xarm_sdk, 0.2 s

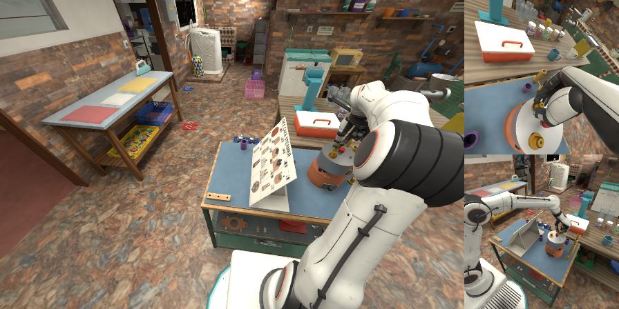R 667 -283 235, -3 10 -99, 63 -77 -10, 9, tips 22 48 176, 34 77 177, 9 81 176, -14 61 79, -31 59 72. Base. Camera 22 166 730, 70 9 -71, 13 -99 0
arm.set_servo_cartesian([666.5, -282.8, 235.0, -174.4, -2.0, 38.8])
arm.set_gripper_position(59)
arm.move_thumb(21.6, 48.1, 176.1)
arm.move_index(33.8, 76.5, 177.0)
arm.move_middle(8.6, 81.1, 176.3)
arm.move_ring(-14.2, 60.8, 79.4)
arm.move_little(-31.0, 59.1, 72.2)
base.move(0.0, 0.0, 0.0)

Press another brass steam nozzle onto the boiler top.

arm.set_servo_cartesian([666.6, -283.8, 233.1, -174.0, -2.2, 37.8])
arm.set_gripper_position(0)
arm.move_thumb(24.1, 68.2, 169.9)
arm.move_index(31.7, 69.0, 173.9)
arm.move_middle(8.4, 73.0, 173.1)
arm.move_ring(-14.9, 60.4, 79.8)
arm.move_little(-30.4, 59.0, 72.3)
base.move(0.0, 0.2, 0.0)
